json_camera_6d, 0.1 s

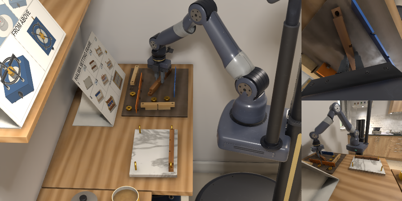R 47 -105 2197, 5 79 61, 89 24 -38, 19. Base. Camera 2138, -4 -79 -61
{"arm": {"position": [0.047, -0.105, 2.197], "rotation": [0.452, -0.563, 0.692, 0.891, 0.245, -0.383], "gripper": 0.019}, "base": [0.000, 0.000, 0.000]}

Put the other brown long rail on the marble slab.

{"arm": {"position": [0.047, -0.110, 2.193], "rotation": [0.452, -0.562, 0.692, 0.891, 0.246, -0.382], "gripper": 0.000}, "base": [0.000, 0.000, 0.000]}
